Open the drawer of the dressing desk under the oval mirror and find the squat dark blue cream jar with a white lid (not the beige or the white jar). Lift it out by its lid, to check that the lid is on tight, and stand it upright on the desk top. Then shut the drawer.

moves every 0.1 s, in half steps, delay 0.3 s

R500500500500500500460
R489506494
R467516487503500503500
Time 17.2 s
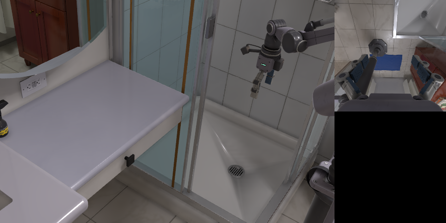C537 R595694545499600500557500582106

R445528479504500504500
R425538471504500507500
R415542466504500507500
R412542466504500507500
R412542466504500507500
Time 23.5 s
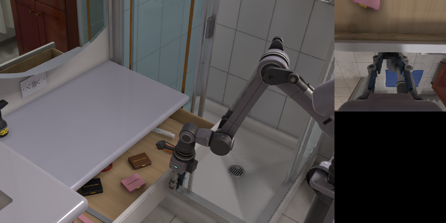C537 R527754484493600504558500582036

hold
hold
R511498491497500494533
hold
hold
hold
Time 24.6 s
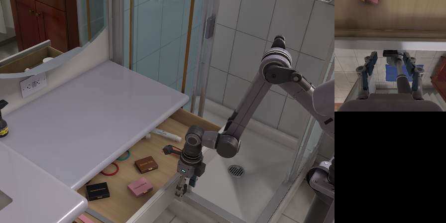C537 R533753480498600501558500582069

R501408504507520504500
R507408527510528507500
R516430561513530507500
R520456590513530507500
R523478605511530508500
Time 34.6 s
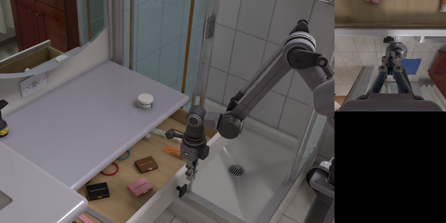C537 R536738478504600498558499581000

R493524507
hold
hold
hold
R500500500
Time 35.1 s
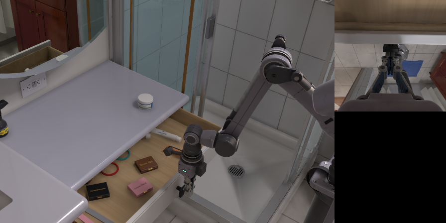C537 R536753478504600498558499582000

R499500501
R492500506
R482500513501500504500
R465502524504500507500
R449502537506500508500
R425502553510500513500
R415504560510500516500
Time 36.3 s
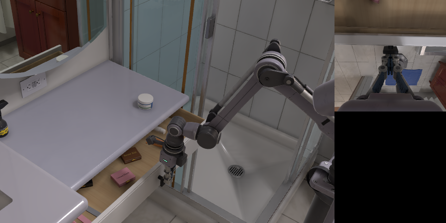C537 R517753492494600504557500582000

R414504561511500517500
R421504557510500516500
R434504547510500516500
R451504536
R465504527506500508500
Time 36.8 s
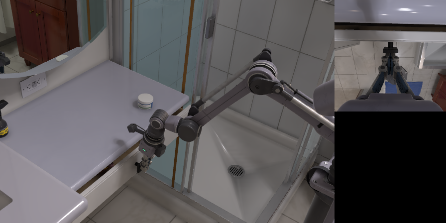C537 R496753506483598512558500582000

R477504517
hold
hold
R507498496503502506540
R528488480503502506540
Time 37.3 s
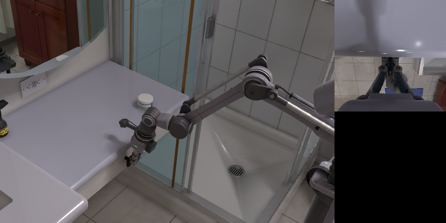C537 R489753511478596516557500582000

R552464464501500501540
R559442460500500500540
R551442463500500500540
R535454473500500500540
R518474487500500500540
R506492497500500500524
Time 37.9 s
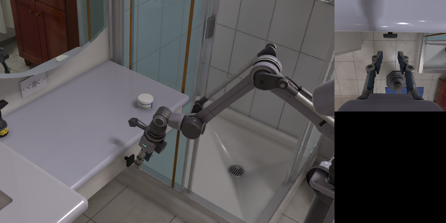C537 R498746505476596517558500581042

hold
hold
hold
R500500500
hold
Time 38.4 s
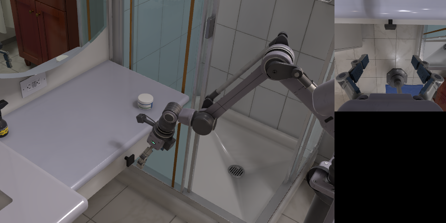C537 R503740502476595517558500581106

hold
hold
hold
hold
hold
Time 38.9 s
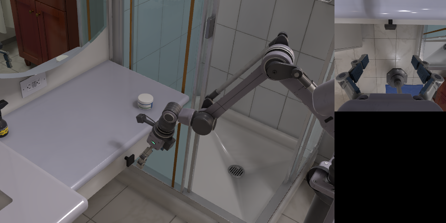C537 R503740502476596517558500581106

hold
hold
hold
hold
hold
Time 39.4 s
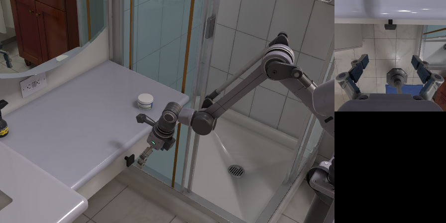C537 R503740502476596517558500581106

done
